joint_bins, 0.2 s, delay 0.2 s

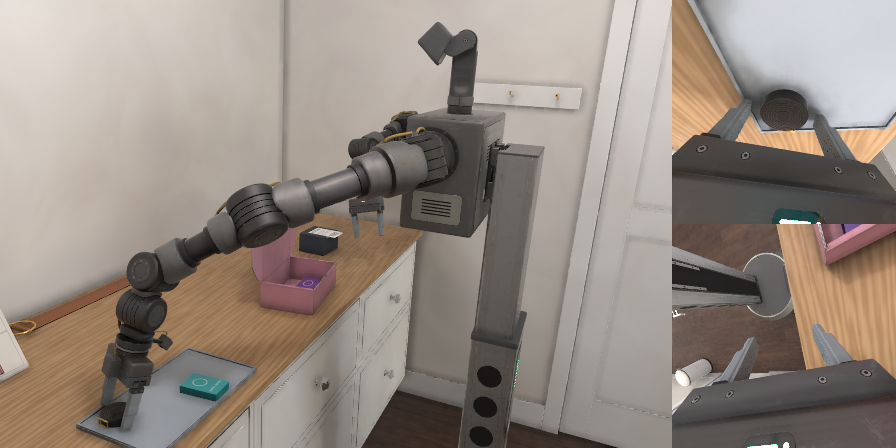R joints 88 49 -107 124 -65 8 76, 360 -243 160, -25 26 -93, 97 0 -26, 76. L joints 72 52 -119 39 -44 8 -21, 519 724 26, 11 29 -95, -93 37 0, 87. Torso joints 874. Base. Camera -240 1421 708, 38 -88 -28, -91 -41 4

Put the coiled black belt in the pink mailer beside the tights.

128 128 128 128 128 128 128 177 128 128 128 127 128 128 128 118 128 128 128 128
